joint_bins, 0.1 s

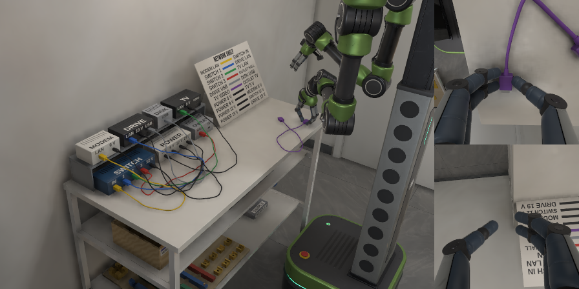R joints -3 -4 128 -42 -97 -94, 497 -278 970, 44 0 -90, -1 100 0, 25, tips 0 -21 146, 12 20 146, -12 21 147. L joints -58 -3 102 -31 -71 -122, 341 -108 797, 0 -8 -100, 100 -7 0, 16, tips 0 16 145, 12 -17 146, -12 -17 146. Torso joints 642. Base. Camera -380 1651 1764, 49 -71 -51, -81 -58 3

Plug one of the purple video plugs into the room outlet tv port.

128 128 128 128 128 128 50 128 128 128 128 128 128 128 128 128 128 128 128 128 127 127 0 128 128 128 128 128 128 128 128 128 128 128 128 128
